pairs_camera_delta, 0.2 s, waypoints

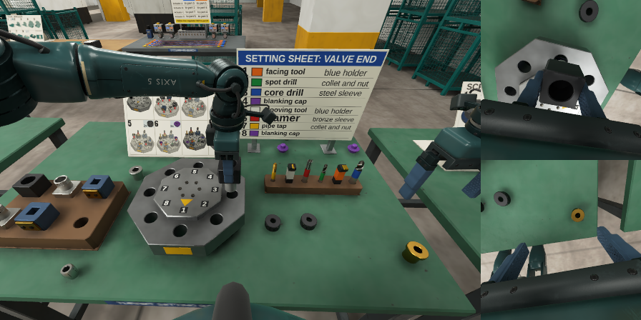R 360 55 372, 0 76 64, 100 -2 2, 110. L -26 21 493, -1 77 64, -2 64 -77, 52. Base. Head -2 40. Camera 506, 0 -76 -65

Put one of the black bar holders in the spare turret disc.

R: position x=-1 y=-1 z=-1 | L: position x=+2 y=+4 z=+6 rotation rx=+0.1 ry=+0.0 rz=-0.1 grip=-10 | base forward=+0 left=+0 turn_left=-0.1 | head pan=+0.4 tilt=-0.8
